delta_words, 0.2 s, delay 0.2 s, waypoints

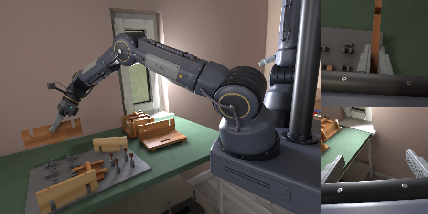R 545 31 956, -75 36 56, 57 -8 82, 110. L -449 210 657, -54 76 -36, -55 0 83, 11. Base. Camera 376, -2 24 97, 100 8 0

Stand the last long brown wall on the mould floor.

R right 0 tipaway 0 L right 46 up 16 away 12 tipaway 0 close 11 B500500500
